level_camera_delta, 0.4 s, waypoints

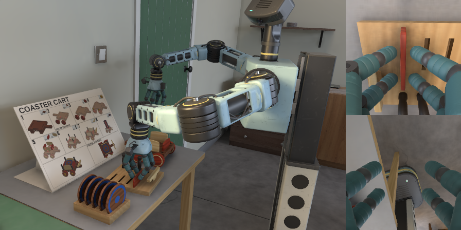R -71 374 1418, -1 100 1, 56 0 83, 47, tips 19 -32 131, 19 32 131, -19 31 131, -19 -31 131. L -93 481 896, 0 100 0, -95 0 30, 14, tips 19 15 131, 19 -15 131, -19 -14 131, -19 14 131. Base. Camera 533, 2 28 96, 100 -5 0

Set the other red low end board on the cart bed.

R500500500500500500499i500500500m500500500r500500500 L500501500500500500492t500495500i500504500m500505500r500495500 B500500500
